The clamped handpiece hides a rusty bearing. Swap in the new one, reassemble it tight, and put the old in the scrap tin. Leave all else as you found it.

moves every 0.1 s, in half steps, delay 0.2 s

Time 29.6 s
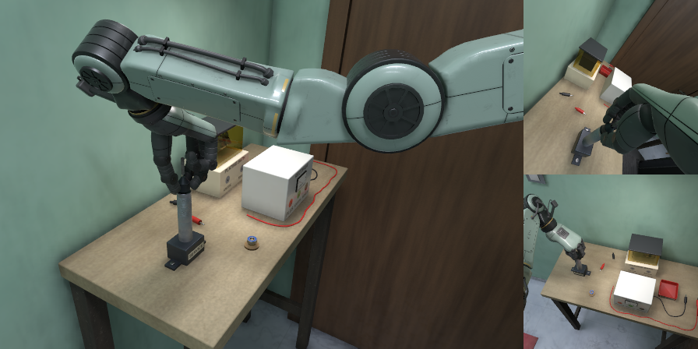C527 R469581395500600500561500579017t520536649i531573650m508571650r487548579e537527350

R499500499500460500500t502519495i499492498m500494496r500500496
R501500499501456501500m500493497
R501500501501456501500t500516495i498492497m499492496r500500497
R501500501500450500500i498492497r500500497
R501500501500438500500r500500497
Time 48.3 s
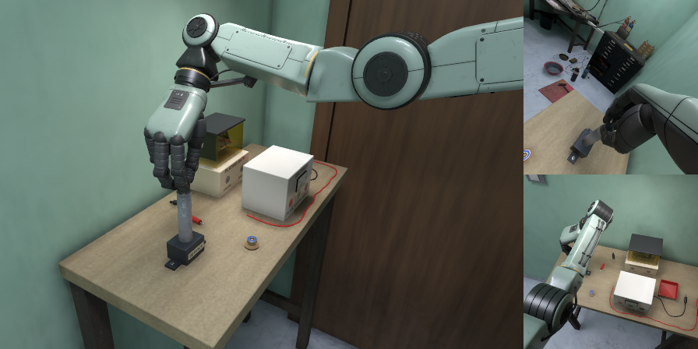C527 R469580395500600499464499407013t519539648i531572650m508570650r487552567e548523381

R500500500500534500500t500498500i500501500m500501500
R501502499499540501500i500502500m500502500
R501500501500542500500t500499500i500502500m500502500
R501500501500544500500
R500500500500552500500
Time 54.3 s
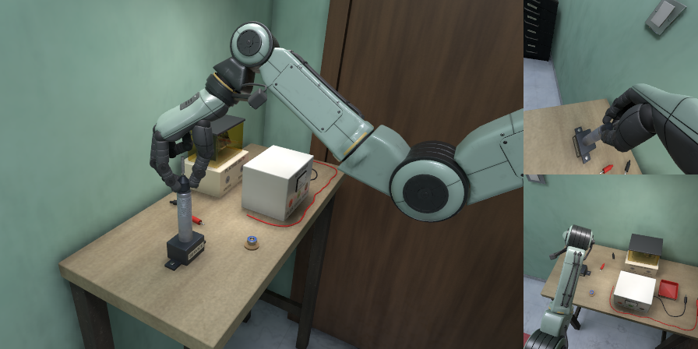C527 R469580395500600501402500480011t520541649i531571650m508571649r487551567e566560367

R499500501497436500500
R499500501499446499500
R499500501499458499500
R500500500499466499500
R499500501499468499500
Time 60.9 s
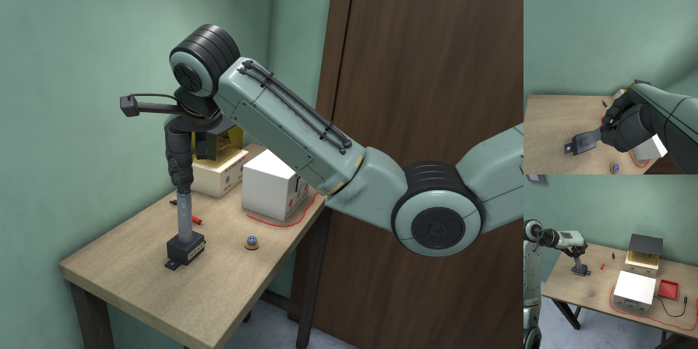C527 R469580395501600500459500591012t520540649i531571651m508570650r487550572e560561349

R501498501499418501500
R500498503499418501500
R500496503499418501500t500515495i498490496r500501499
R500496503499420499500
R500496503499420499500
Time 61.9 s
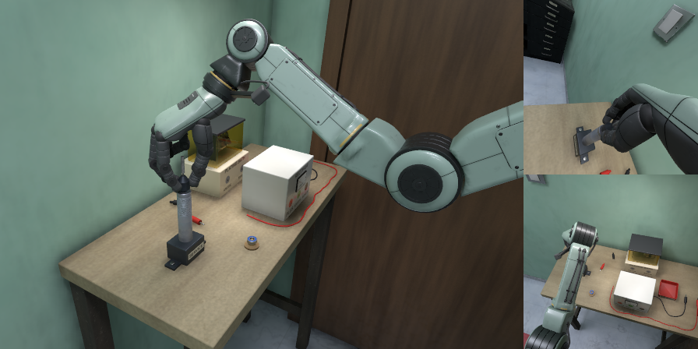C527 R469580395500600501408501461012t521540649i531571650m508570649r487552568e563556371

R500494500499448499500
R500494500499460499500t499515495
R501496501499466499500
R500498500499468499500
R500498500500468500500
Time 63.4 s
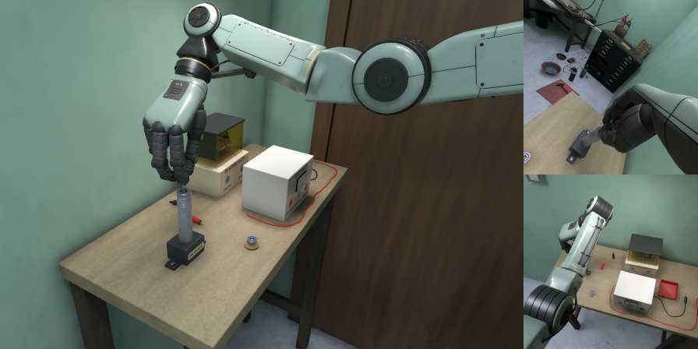C527 R469575395500600500460500408011t519540649i531570650m508570650r487552568e549525381

R504498470499526499500
R509516463499532499500
R513534456500536500500
R514542452500538500500
R517554452500542500500
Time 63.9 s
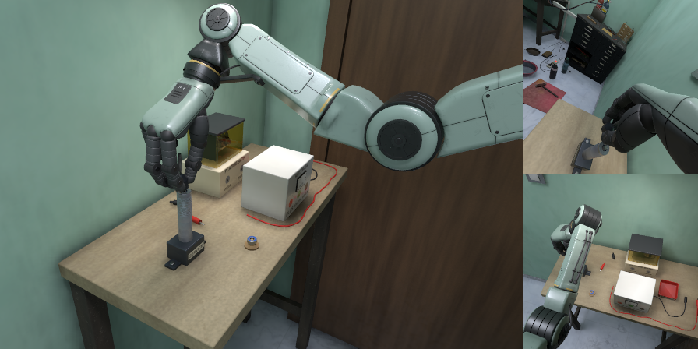C527 R470576387500600500440500420011t519540649i531570650m508570650r487552568e555544374

R521570453500546500500
R526582455500552500500
R527590459500556500500
R526590463500554500500
R521582470500548500500
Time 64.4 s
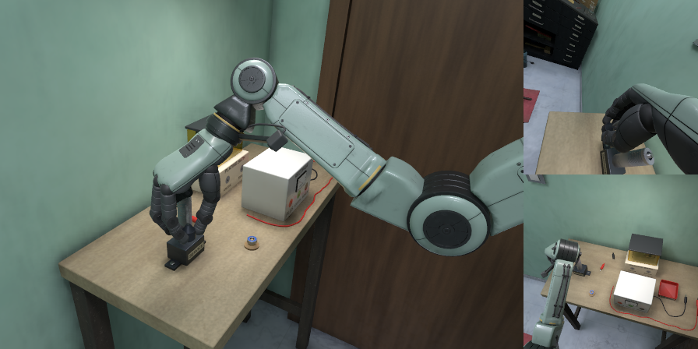C527 R476595373500600500409500458011t519540649i531570650m508570650r487552568e571568359

R517570480501536501500
R511558489501520501500
R504542496500510500500
R500528497
R500516500
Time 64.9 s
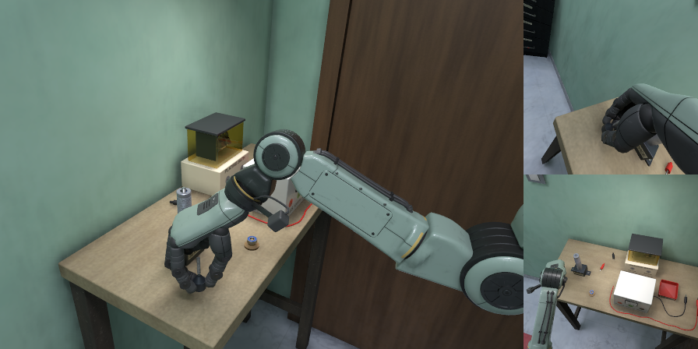C527 R480614367500600500401500490011t519540649i531570650m508570650r487552568e587581347

hold
Rt502516495
hold
Rt502515496m500494498
Rt501507498i499496499m500497499
Rt499500500i499500500m499500500
Rt500499500i500501500m500501500
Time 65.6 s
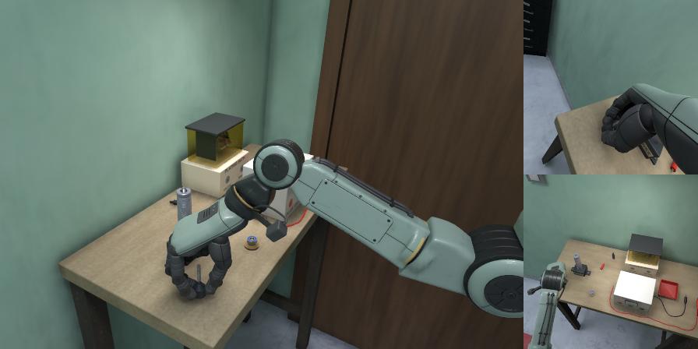C527 R480617367500600500400500491011t519540649i531570650m508570649r487552568e588582346

R500502500
Rt500499500i500501500m501501500
Rt500499500i500502500m500502500
Rt500495500i500506500m500507500r500499501
Rt500491499i500511499m500511499r500498506
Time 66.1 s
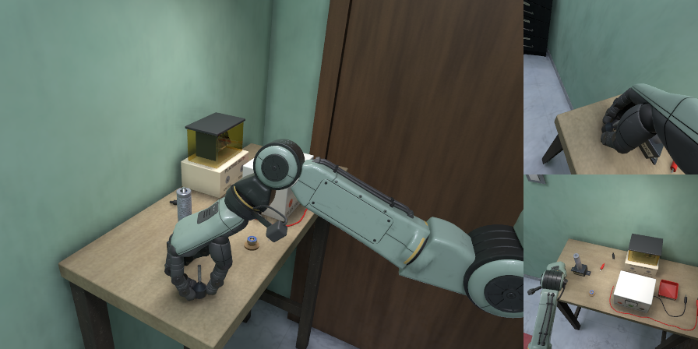C527 R480618367500600500400500491015t519538649i531572650m508571650r487552568e588582346

Rt500492500m500510500
Rt500496500i500505500m500505500r500499506
Rr500499506
Rt501501500r500499506
hold
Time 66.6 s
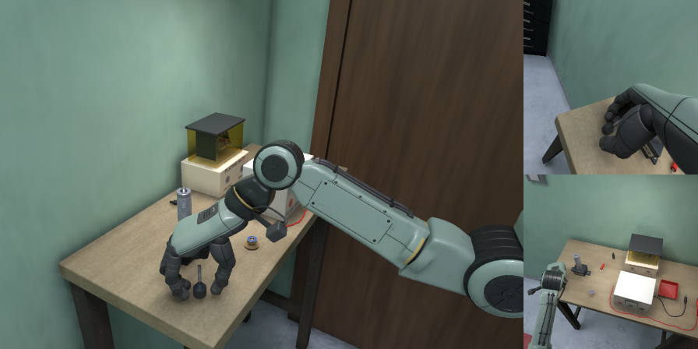C527 R480618367500600500400500491034t519529649i531582649m508582649r487550573e588582346

hold
R500486500
R500468500
R500452500
R500440500
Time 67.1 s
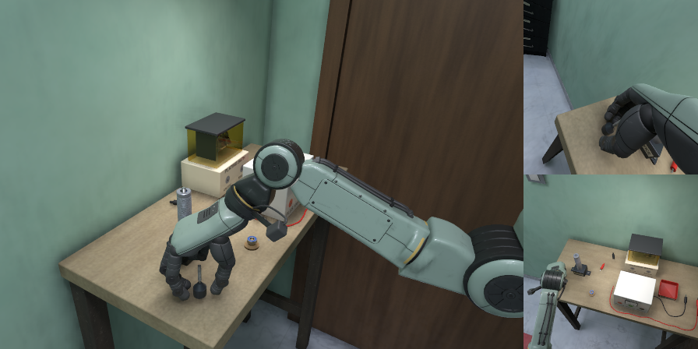C527 R480617367500600500400500491034t520530649i531582650m508583649r487549579e588582346

R500432500
R499432501500502500500
R496430510500518500500
R489422523500540500500
R483420537499558499500
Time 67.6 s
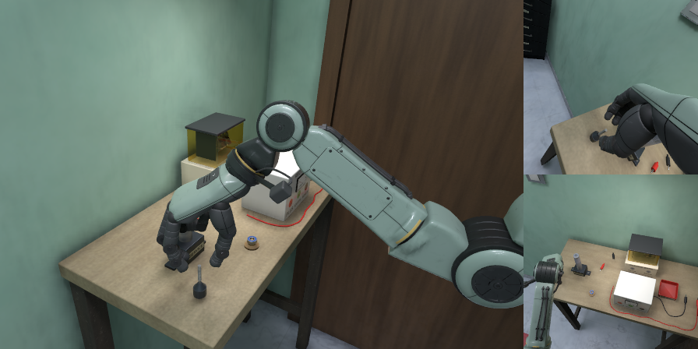C527 R480600367500600500400500492034t520530649i531582650m508583649r487549579e583579348

R479422549499566499500
R473432561501570499500
R470446569501572499500
R470468569501574499500
R474492565503574500500
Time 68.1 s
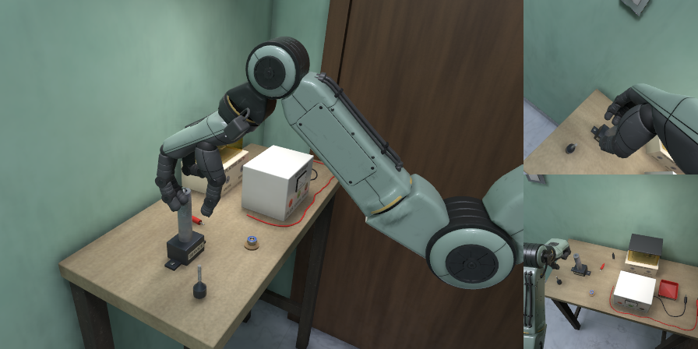C527 R475579379500600499410500544034t520530649i531582650m508583649r487549579e572572349

R480514551503560500500
R487528535503542500500
R494540520503524500500
R499548507
R500542500
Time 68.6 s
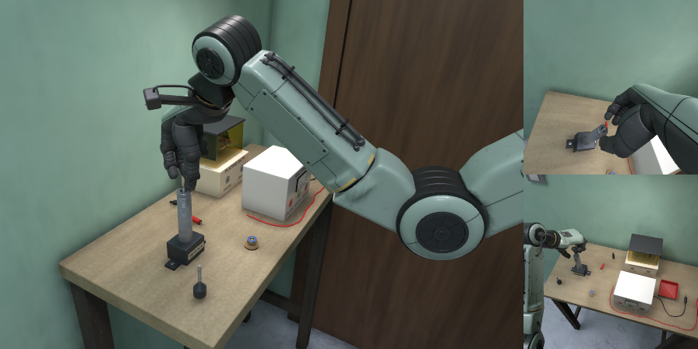C527 R469578394500600499450501587034t520530649i531582650m508583649r487549579e561562350

R500526500500500500500
R500512500
hold
hold
Rm500501500
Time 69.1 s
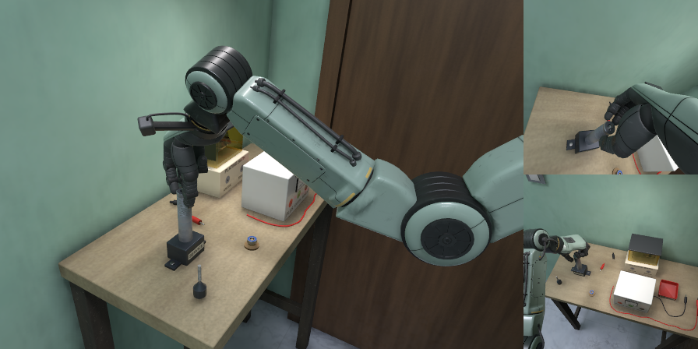C527 R469587395500600500454500589034t520530649i531582650m508583649r487549579e563564349

Rt500504500i500496500m500497500
Rt500505500i500495500m500496500
Ri500495500
Rt500504500i500495500m500496500
Rt500504500i500495500m500496500
Ri500495500m500496500
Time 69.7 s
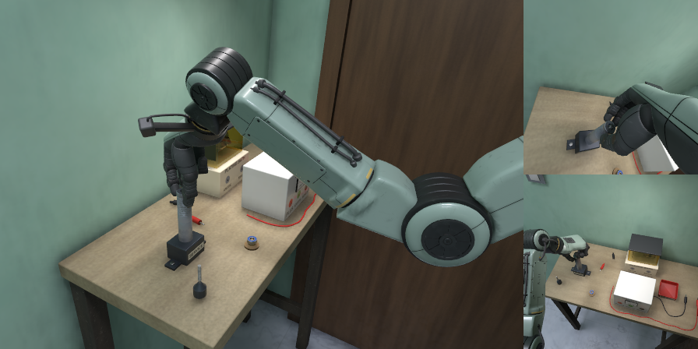C527 R469587395500600500454500589025t520534649i531577650m508579649r487549579e563565349

Rt500499500i499500500m500496501
Rm500496501
Rm500495500
Rt500505499i500496499m500499499
Rt500510498i500494499m500498498r500500498
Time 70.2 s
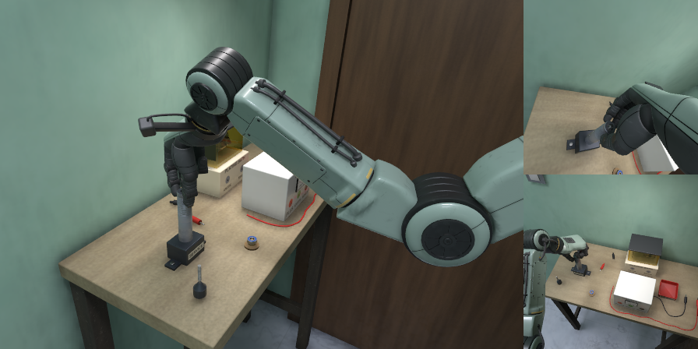C527 R469587395500600500454500589022t519534649i530576650m508573651r487549579e563565349

Rt500511497m500498498r500500496
Rt501511497i499494498m500496498
Rt502511497r500500496
Rm500495498r500500497
Rr500500497
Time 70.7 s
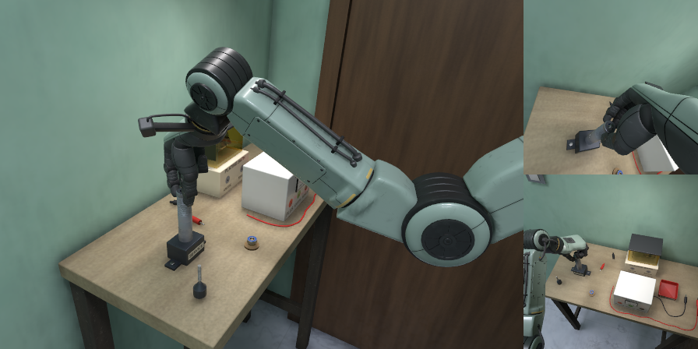C527 R469587395500600500454500589018t519537648i531575650m508573649r487549576e563565349

Ri499493498r500501497
R500486500
R500464500r500501497
R500440500
R500424500r500501497
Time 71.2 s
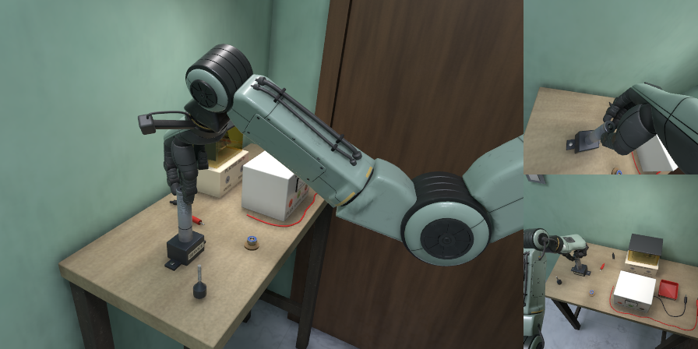C527 R469585395500600500454500589018t519537648i531575650m508573649r487550571e563564349

R500420500t502511497
R500420500r500501498
R508438497r500501499
R523460497
R545492494
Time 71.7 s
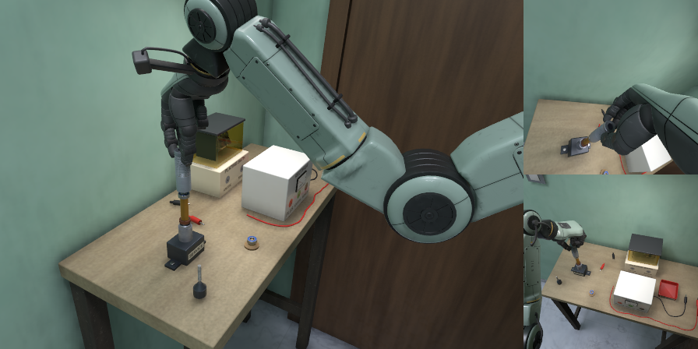C527 R469564395500600500454500589018t519537648i531575650m508573649r487551568e556557351

R568524492t502510498
R571556492t502512497i498492498
R558582493t502513497m500495498
R545598494t502515496i498491497m500494498
R535604496t502510498i499493498m500496499
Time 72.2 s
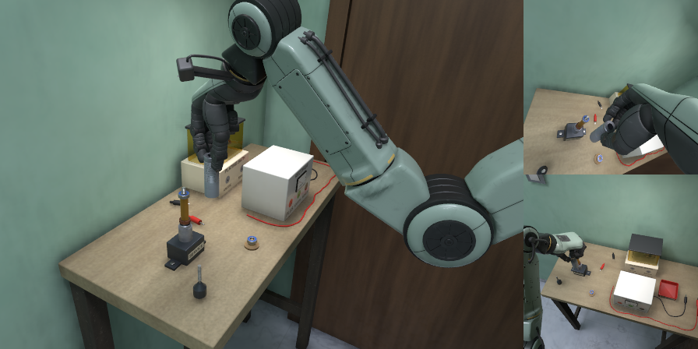C527 R482567393499600500454500589018t520536648i531575650m508573649r487551567e564565350

R525598497
R518588499
R513574499t501511497
R506560500
R501542499t501512497
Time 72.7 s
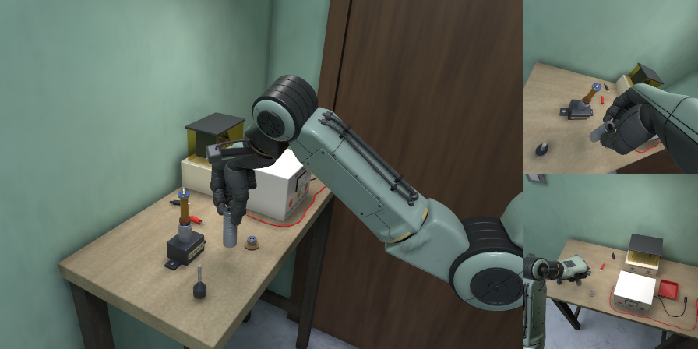C527 R492596392500600500454500589018t520536649i531575650m508572650r487551567e581578345

R501526499t501511497
R500512500
hold
hold
R500500500t502510497m500497498
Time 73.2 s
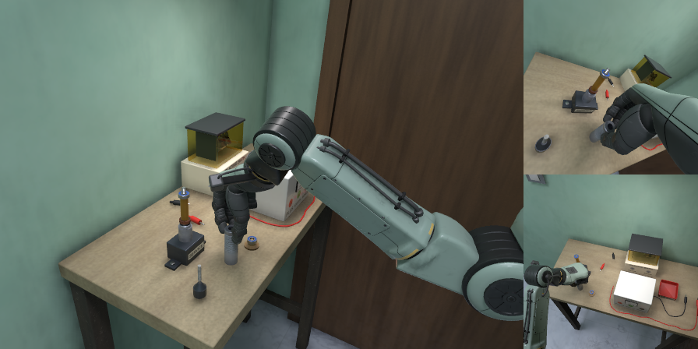C527 R492604392500600500454500589018t520536649i531575650m508573650r487551567e586581344

Rt501505499i499497499m500498499
Rt500500501i500501500m500500501
Rt500499500m500501500
Ri500501500m500501500
Rt500499499i500501500m500501499
Rt500499500i500502500m500502500
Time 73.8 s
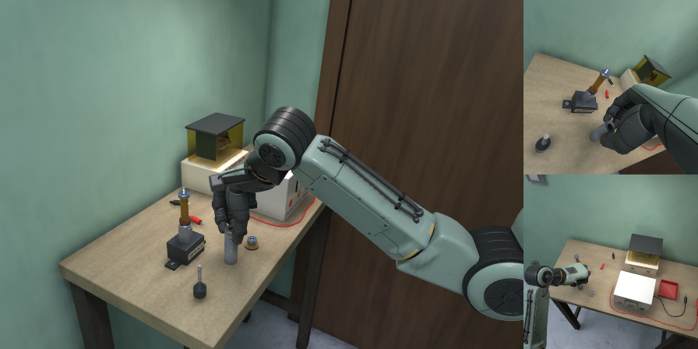C527 R492604392500600500454500589020t519535649i531576650m508573650r487551567e586581344

Rt500496500i500504500m500504500
Rt500497500i500503500
Rt500499500m500504500r500498505
Rr500499506
Rr500499508
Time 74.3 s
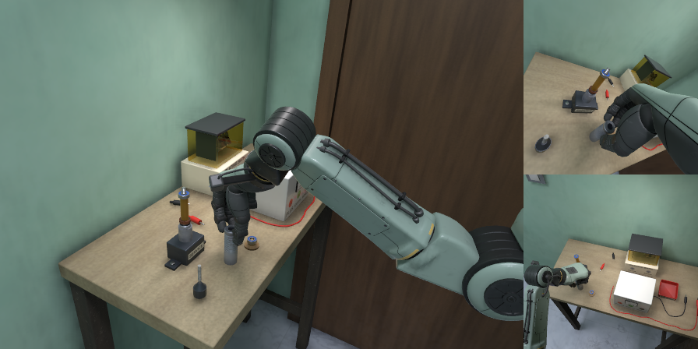C527 R492604392500600500454500589028t519532649i531580650m508577650r487551567e586581344

Rt500501500r500499507
R500486500r500499506
R500466500r500499504
R496444501
R487428504
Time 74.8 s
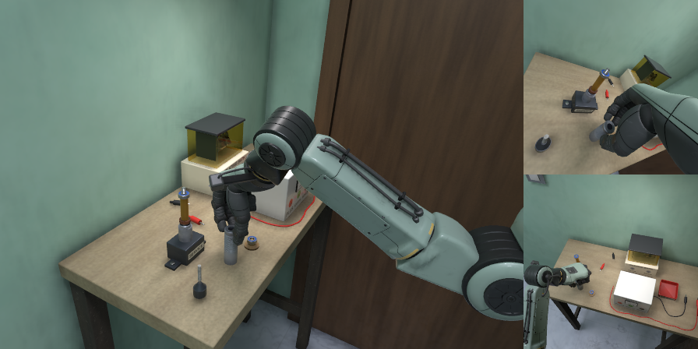C527 R492603392500600500454500589028t519533649i531580650m508580650r487549578e585581344

R475418508
R458412514
R443420514
R432436511
R432466506
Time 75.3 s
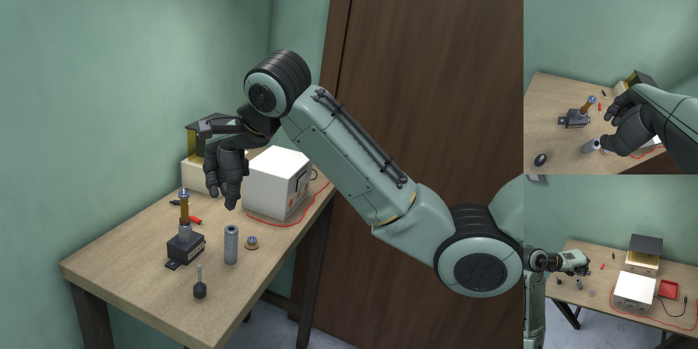C527 R487583394500600500454500589028t519533649i531580650m508580650r487549579e573573348

R441500500
R458518497501500501500
R477518497
R490512499
hold
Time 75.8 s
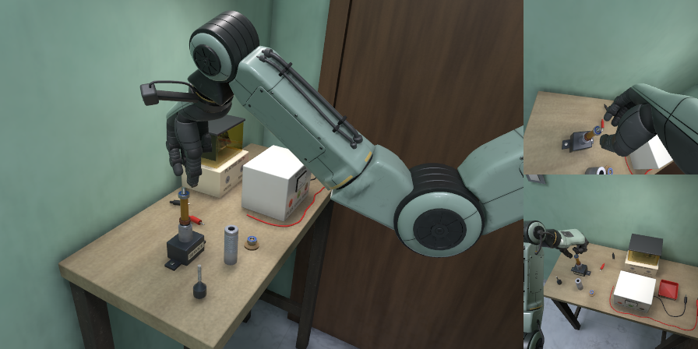C527 R471576395501600499454501589028t519533649i531580650m508580650r487549579e560561350

hold
hold
hold
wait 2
R501512499503500500500
R501526499504500501500
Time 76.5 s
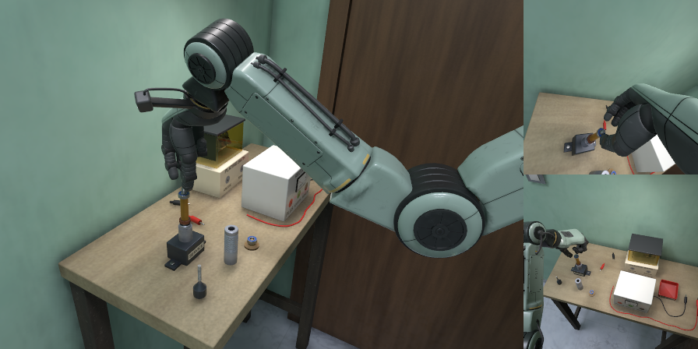C527 R469578395500600500454500589028t519533649i531580650m508580650r487549579e560562350

R501536496506500503500
R501534496506500503500
R501524499
R501514501501500501500
hold
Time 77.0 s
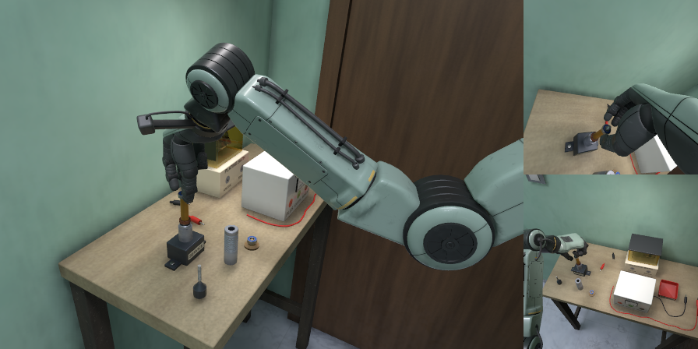C527 R469585394498600504454496589028t519533649i531580650m508580650r487549579e563565348

R500500500
hold
hold
Rt500504500i500495500m500497500
Rt500505500i500494500m500495500
Rt500505500i500493500m500495500
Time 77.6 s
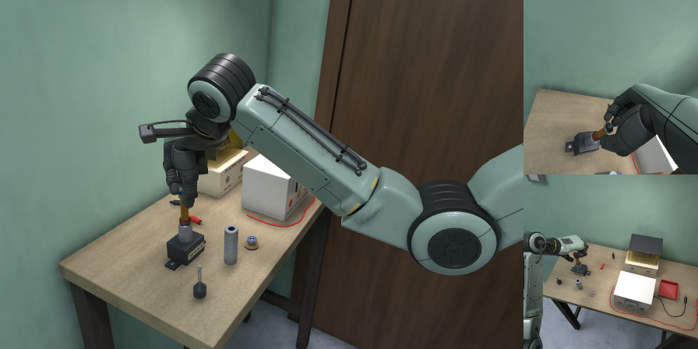C527 R469587394498600505454495589028t519533649i531580650m508580650r487549579e564566347

Rt500504500i499493500m500495500
Rt500504500i499493500m500495500
Rt500504500i499499499m500495500
Rt500501500i500496499m500499500
Rt501515495i499490496m499494497r500500498
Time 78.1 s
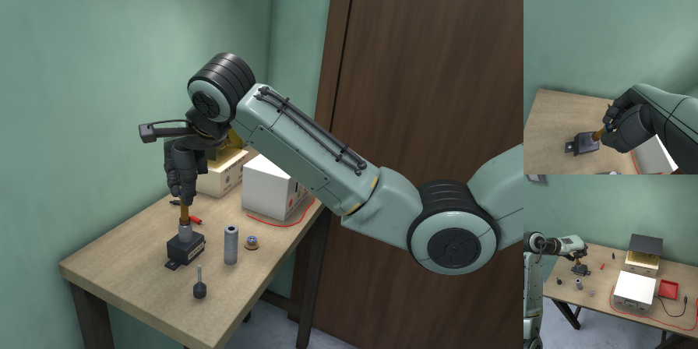C527 R469586394498600505454495589015t520538649i531572651m508573650r487549579e564566347

Rt503526490i498483494m499489494r500500496
Rt503527489i497484494m499488494
Ri496485495m500487494r500500496
Rr500500497
Rt502525491i496485495r500500497
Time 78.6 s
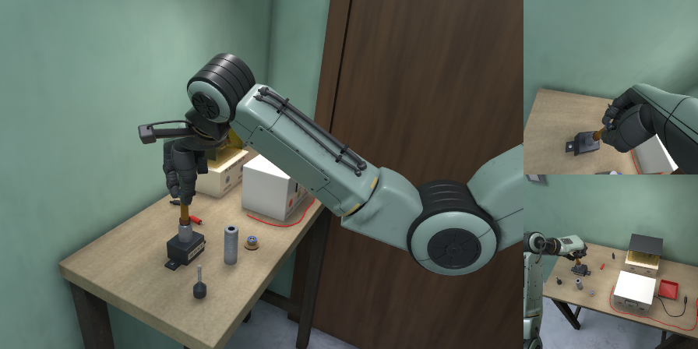C527 R469587394498600504454495589010t520541648i532570650m508572649r487549576e564566347

Rr500501497
Rt503529488i497483493m499486493r500501497
Rt504535485i496480492m499483492r500501497
Rt503534485i496481492m499484492r500501497
Rt502527489i496486494m499487494r500501497
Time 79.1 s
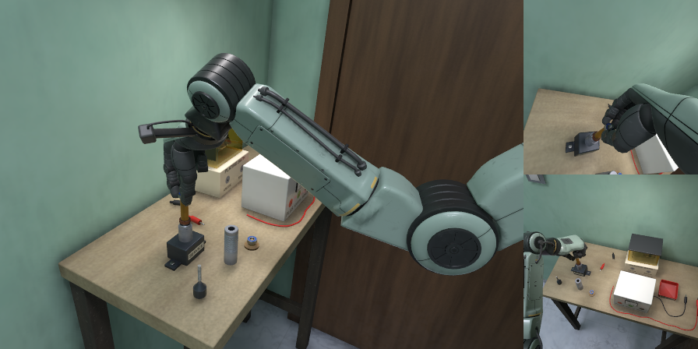C527 R469587394498600505454495589010t520541648i532569650m508571649r487550571e564566347

R500496500t502525490
R500494500i496486495r500501498
R501492501t503529488i496484494m499486493
R503488500t503533486i496482493m499484492
R501482501t504536484i495480492m499482492
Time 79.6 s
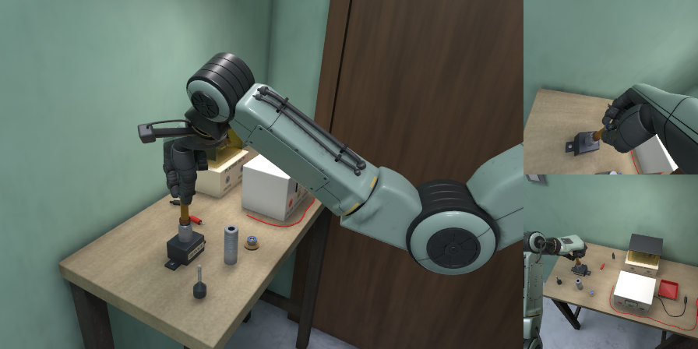C527 R469586394498600504454495589010t520541648i532569650m508571649r487551567e564566347

R501480501m499482491
hold
hold
Rt504534486i496482493m498483492
Rt503527489i497485494m498486494
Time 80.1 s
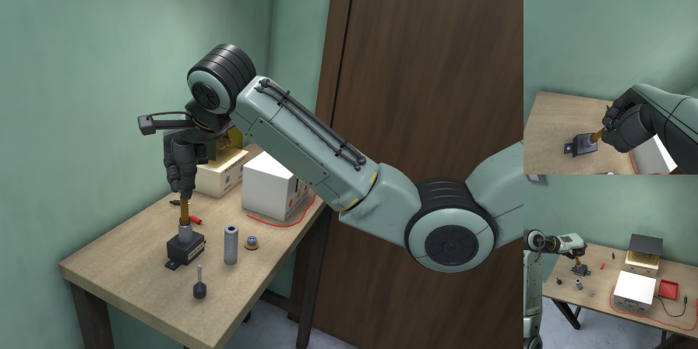C527 R469584394498600505454495589010t520541648i531569650m509572650r487551567e563565348

Rt503527490m498487494
Rt503529488i497484493m499486493
Rt502523492i497487495m500489495
Rt502522492
hold
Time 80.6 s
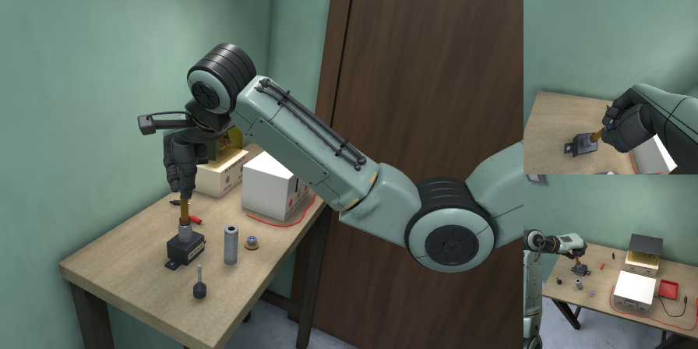C527 R469584394498600505454495589010t520541648i531569650m507571649r487551567e563565348

Rt502521493i498488496
R501498499t502520493i498489496m500491496
R501496499t502518494
R500488500t501512496i497493497m500494497
R500476500t501511497
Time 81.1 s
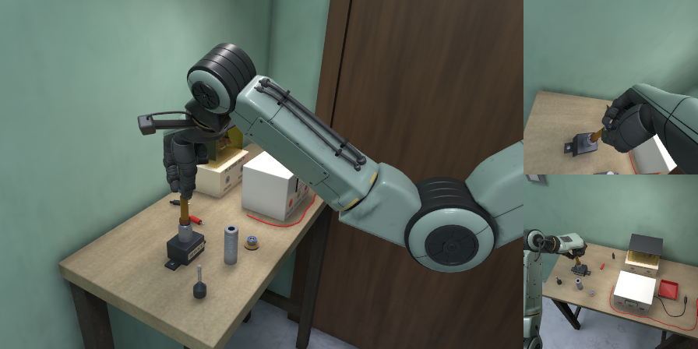C527 R469583394498600505454495589010t520541648i532569650m508572650r487551567e563565348

R504468496i498493498
R509464486m500494498
R517474469
R528494446499502499500i498494498m500495498
R534524432i498493498
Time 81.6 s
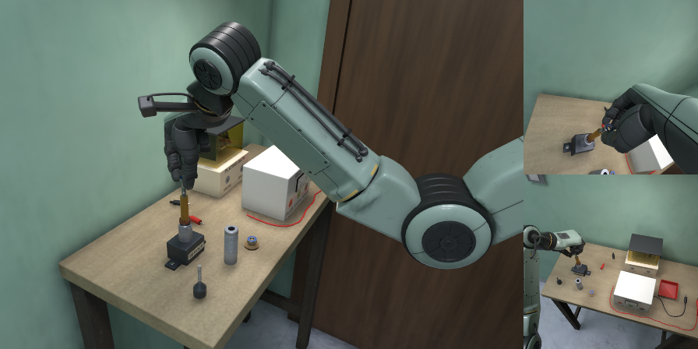C527 R470577393498600505454495589012t520539649i531569650m508571649r487551567e562564347

R530552431497500497500t501515495i498492497m499493497r500500501
R524574436t501516495
R518584445496500499500t501514495
R516580453494500497500t502511497i498494498m500495498
R511566463
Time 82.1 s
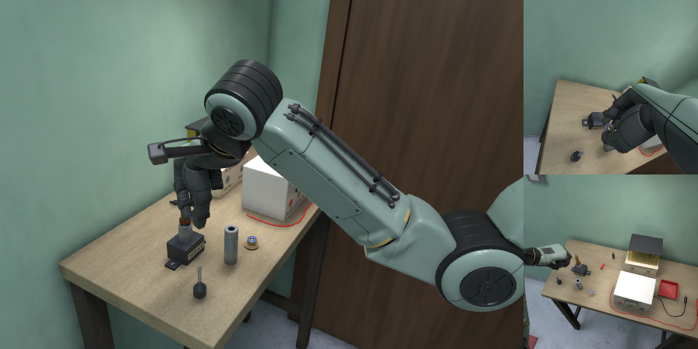C527 R478588375499600503454497589011t519540648i531569650m508572649r487551567e570572339

R506548475
R503528486
R501514493
hold
hold
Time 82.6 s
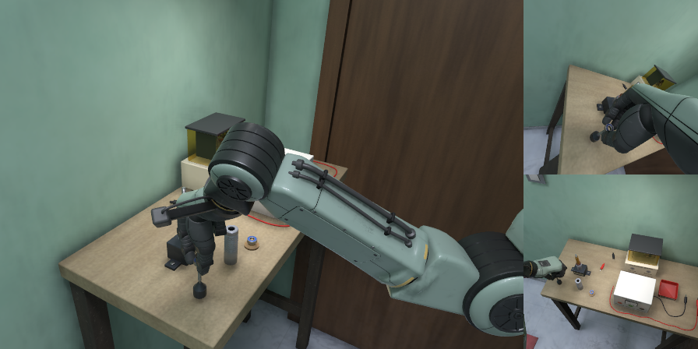C527 R480602367500600501454499589012t519540648i531569650m508572649r487551568e577578335

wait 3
R500502500
R499506501
R499508501
R499508501
R501510501
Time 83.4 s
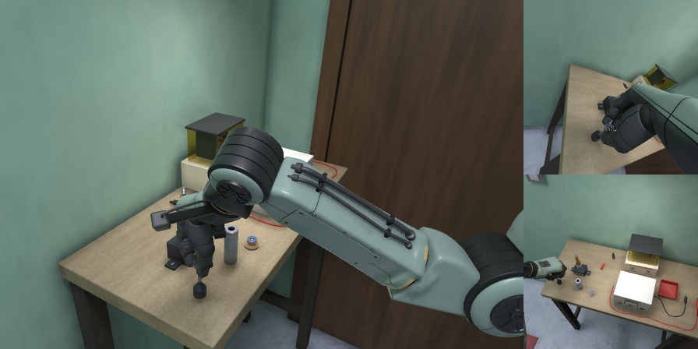C527 R480603367500600501454499589012t519540648i531569650m508572649r487551568e578578335

R501510501
R500510500
R500510500
R500510500
R500510500
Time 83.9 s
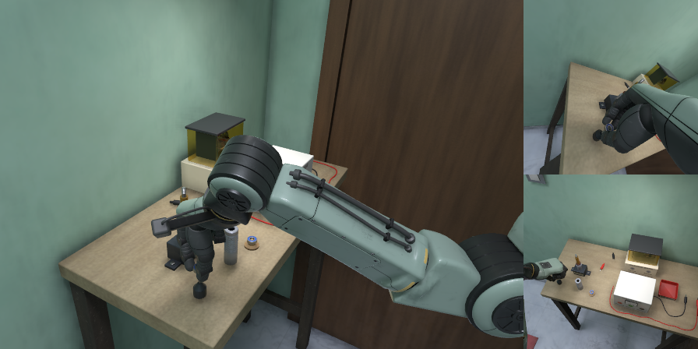C527 R480606367500600501454499589012t519540648i531569650m508572649r487551568e578578335

R501510499
R501510499
R500510500
R500508500
R500508500
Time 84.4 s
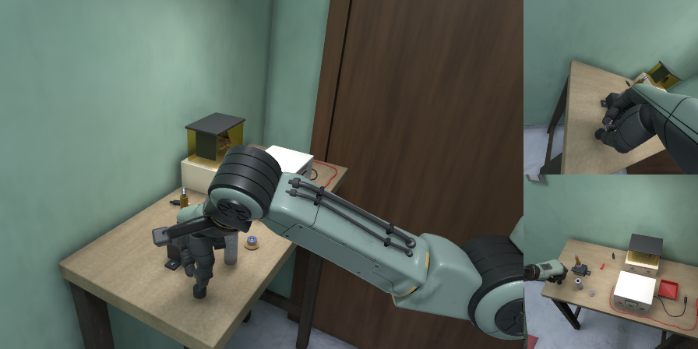C527 R480609367500600501454499589012t519540648i531569650m508572649r487551568e579579335

R500510500
R500510500497500500500
R500510500
R500508500500500500500
R501508501
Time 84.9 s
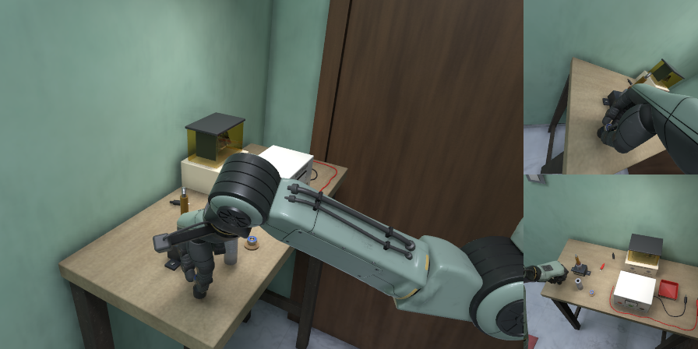C527 R480612367500600500454500589012t519540648i531569650m508572649r487551568e580579335

R500506500
R500504500
hold
hold
Rt500506499i499497499m500497499
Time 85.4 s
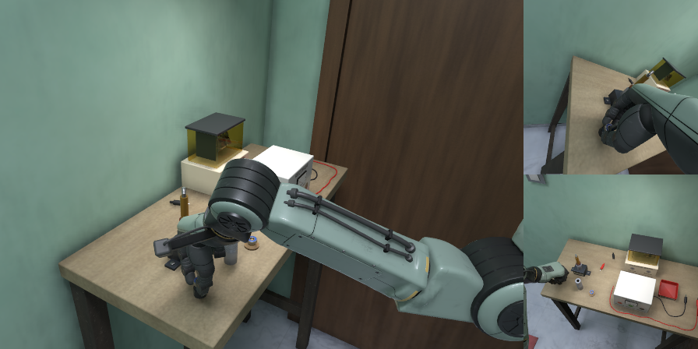C527 R480613367500600500454500589012t519540648i531569650m508572649r487551568e580579335

Rt501500500i500499500m500499500
Rt500499500i500501500m500501500
Ri500501500
Rt500500499i500501500m500502500
Rt500499500i500501500m500502500
Rt500497500i500504500m500504500
